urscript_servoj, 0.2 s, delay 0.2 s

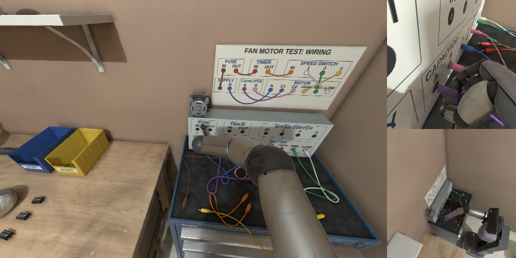R joints 108 -3 34 63 85 69 -7, 668 -74 1004, 64 2 -77, -2 -100 -4, 1, tips 14 30 90, 15 50 91, 6 38 52, -8 36 47. Torso joints 844. Base. Head 6 38. Camera 136 7 1530, 79 8 -61, 10 -100 0
servoj([1.8884, -0.0555, 0.6020, 1.0975, 1.4813, 1.1983, -0.1222])
rq_move(252)
set_thumb([0.014, 0.030, 0.090])
set_index([0.015, 0.050, 0.091])
set_middle([0.006, 0.038, 0.052])
set_ring([-0.008, 0.036, 0.047])
set_torso([0.844])
set_base([0.000, 0.000, 0.0000])
set_head([0.0992, 0.6613])

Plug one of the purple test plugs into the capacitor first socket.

servoj([1.9023, 0.0493, 0.6704, 1.1265, 1.5122, 1.0693, -0.1186])
rq_move(253)
set_thumb([0.017, 0.046, 0.080])
set_index([0.019, 0.033, 0.081])
set_base([0.000, 0.000, 0.0001])
set_head([0.0982, 0.6612])
